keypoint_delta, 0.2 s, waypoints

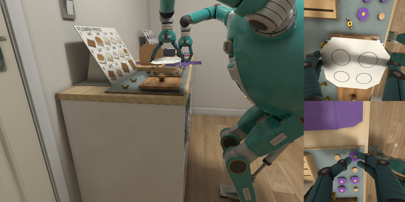R 211 164 1226, 1 100 0, 98 0 -22, 12, tips 0 -15 146, 12 14 147, -12 14 146. L 78 128 989, 1 100 0, 97 -1 -23, 126, tips 0 84 141, 12 -83 141, -12 -83 142. Base. Camera 1016, -1 34 94, 100 4 0

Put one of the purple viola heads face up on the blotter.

R499507499488500503513500498t500491500i500509500m500508500 L502505503497500495496498494t500497502i500504502m500503501 B500500500
